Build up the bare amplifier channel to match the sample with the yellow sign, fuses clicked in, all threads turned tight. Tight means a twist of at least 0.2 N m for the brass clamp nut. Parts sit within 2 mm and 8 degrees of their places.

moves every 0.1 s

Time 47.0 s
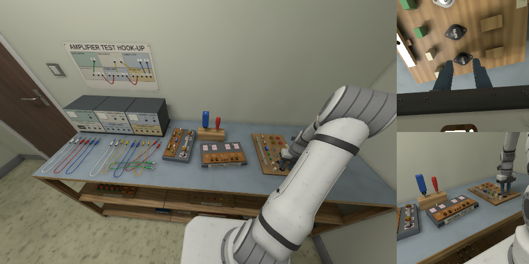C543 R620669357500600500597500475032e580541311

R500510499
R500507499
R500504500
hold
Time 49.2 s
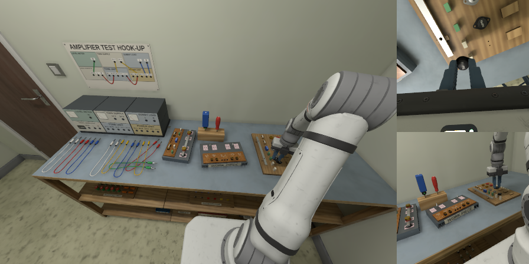C543 R603654363501600500589499455019e566532306

R450500516500518500500
R450500516500518500500
R451500516501518501500
R451500516501518501500
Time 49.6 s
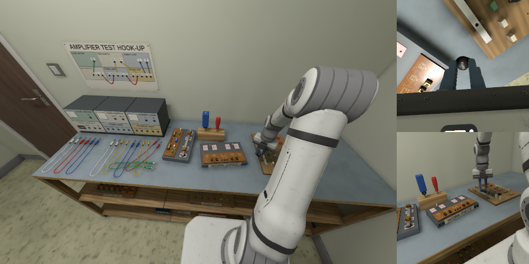C543 R581654370501600500573500432019e556530309

R451499516500518501500
R451500517500518500500
R451500517500518500500
R451500516500518501500
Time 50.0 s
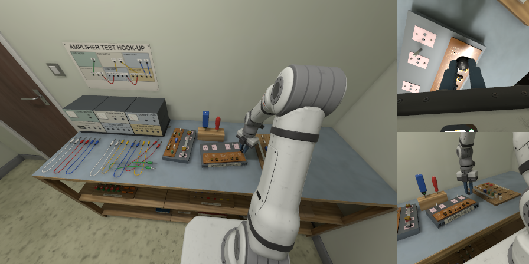C543 R559654378501600500552499415019e547530312

R451500516501518501500
R451500517501518500500
R451500517500518500500
R451499517500518501500
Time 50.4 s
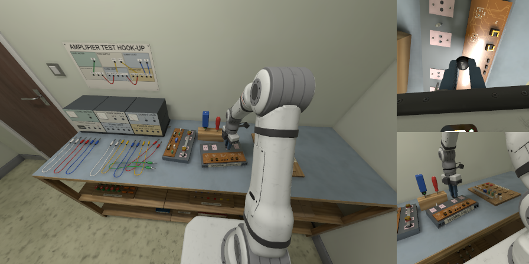C543 R537654385501600500527500404019e537532316

R451500516501518501500
R451500516501518501500
R451501517500517500500
R455508516500516500500
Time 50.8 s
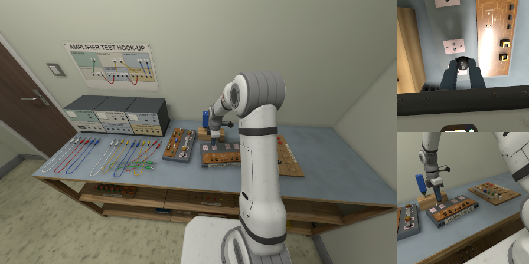C543 R518654391500600500504500400019e527535321

R461515513501514501500
R476518508501509501500
R491518503
R499513500
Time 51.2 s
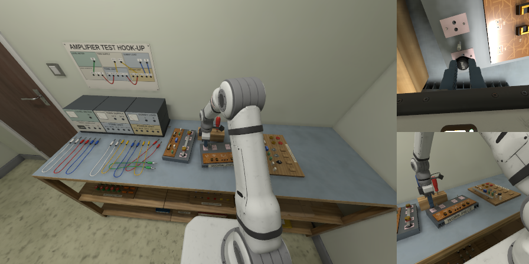C543 R507662395500600501490501400019e521541327

R501506500500500500500
hold
hold
hold
R499501499
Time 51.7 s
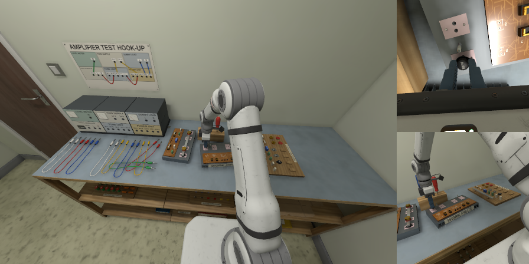C543 R507663395500600501490501401019e521542328

R499502498
R499504499
R500505500
R500505500
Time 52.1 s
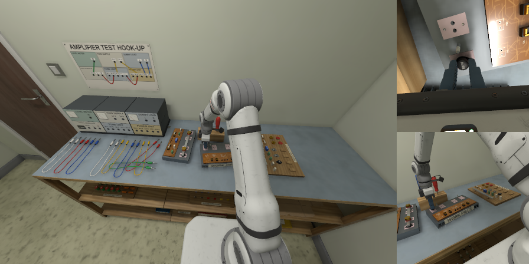C543 R507665395500600501490501400019e521542328

R500505500
hold
hold
hold
R500502499
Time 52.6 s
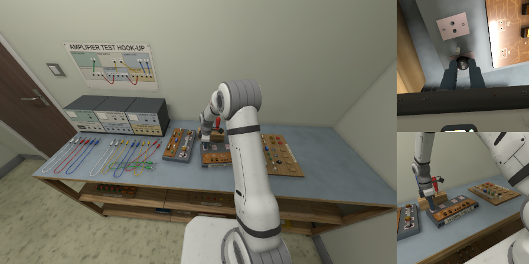C543 R507666395500600501490501400019e521543329

R500504499
R500503500
R500501500
hold
hold
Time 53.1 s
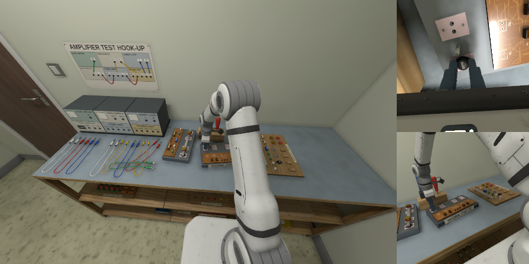C543 R507667395500600501490501400019e521544329

R500500500499500500510
hold
hold
hold
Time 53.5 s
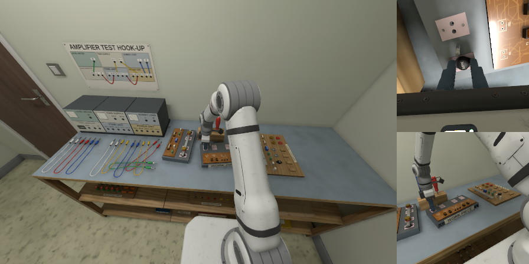C543 R507667395500600500490500400029e521544330

hold
hold
R500493500
R500484500500500500503
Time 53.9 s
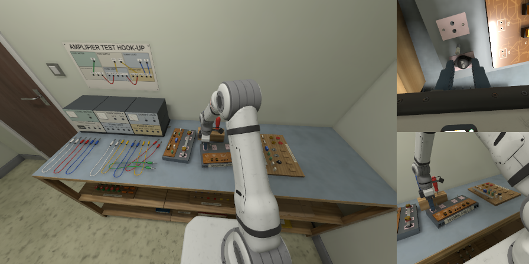C543 R507666395500600500490500400029e521543329

R503473499
R508467499500497500500
R526475497500491500500
R544488495500485500500
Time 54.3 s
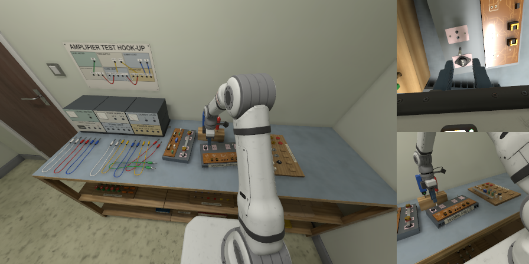C543 R515654394500600500499500400032e525537323

R552496494500482500500
R553499494500481500500
R553500494500481500500
R554500494500481500500
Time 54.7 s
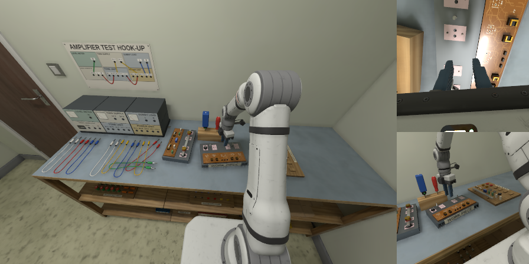C543 R535654392500600500524500403032e536535321

R554500494500481500500
R553500494500481500500
R553500494499481499500
R553499494499481499500
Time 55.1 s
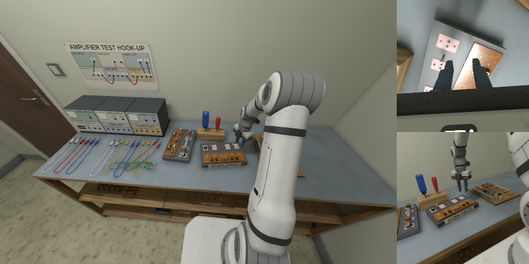C543 R561654389500600500554500416032e546535320

R553500494500481500500
R553500494500481500500
R554500494500481500500
R554500495500481499500
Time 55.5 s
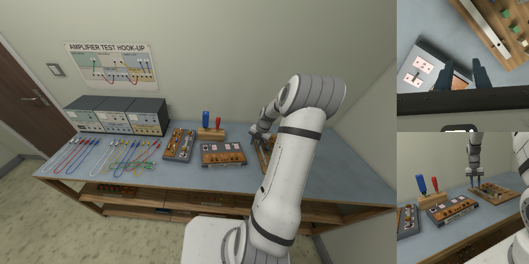C543 R585653386499600500576501435032e557537319

R553500494500481499500
R553500494500481500500
R553500494500481500500
R552502495500481500500
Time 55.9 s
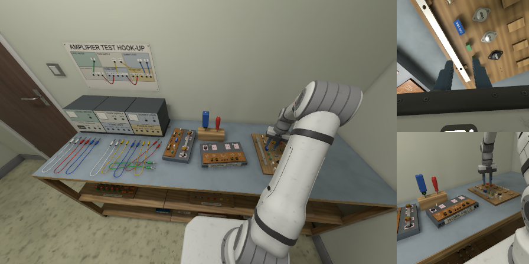C543 R609654384499600500591501459032e569541319

R547512495500483499500
R539522496500486499500
R523525497500492500500
R509521499
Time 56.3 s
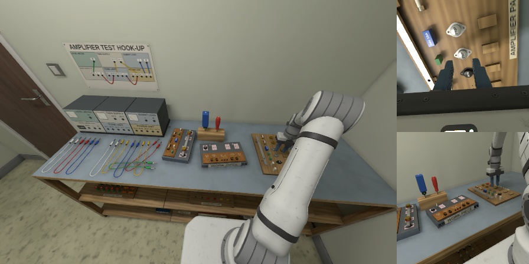C543 R622661382499600500597501475032e579548321

R501513500
R499506500
hold
hold
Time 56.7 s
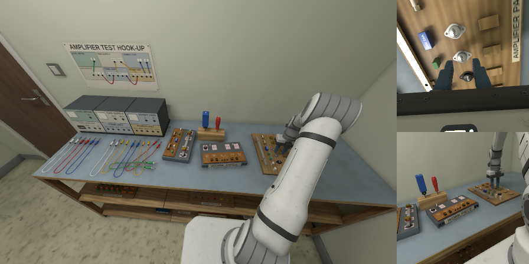C543 R623665382500600500597500475032e580550323

R500500500
hold
R500501500
R499505500
R499509500501500499500
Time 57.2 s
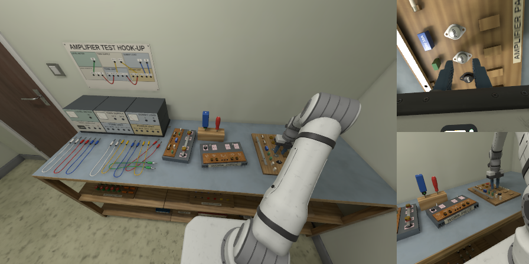C543 R622667382500600500597500475032e580550323

R499512500
R499512500
R500510500
R500507500
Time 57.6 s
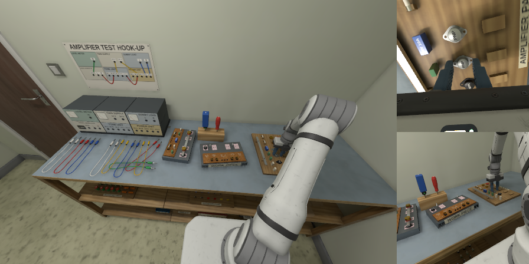C543 R622672382500600500597500475032e581552324

R500504500
hold
hold
R500500499500500500478
hold
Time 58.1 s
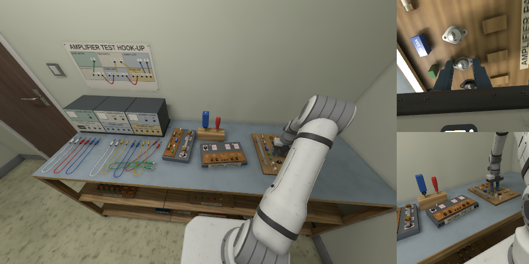C543 R622672382500600501597500475032e581553325

hold
R500499500
hold
hold
